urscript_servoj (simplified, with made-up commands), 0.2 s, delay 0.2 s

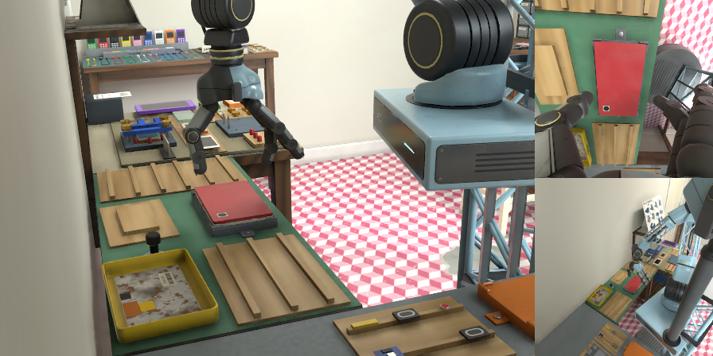R joints 69 37 73 142 -58 44 -145, 447 -52 106, -1 -1 -100, -97 -24 1, 103, tips 0 -65 176, 30 117 164, 0 62 178, -30 115 165. Torso joints 478. Base. Camera 428 1025 442, -4 -94 -33, -100 5 -4
servoj([1.2063, 0.6456, 1.2727, 2.4709, -1.0129, 0.7595, -2.5227])
rq_move(82)
set_thumb([0.000, -0.065, 0.176])
set_index([0.030, 0.117, 0.164])
set_middle([0.000, 0.062, 0.178])
set_ring([-0.030, 0.115, 0.165])
set_torso([0.478])
set_base([0.000, 0.000, 0.0000])

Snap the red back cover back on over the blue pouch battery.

servoj([1.3586, 0.6013, 1.4506, 2.4620, -0.8745, 0.8326, -2.6343])
rq_move(70)
set_thumb([0.000, -0.068, 0.176])
set_index([0.030, 0.123, 0.158])
set_middle([0.000, 0.065, 0.178])
set_ring([-0.030, 0.124, 0.158])
set_base([0.000, 0.000, 0.0002])
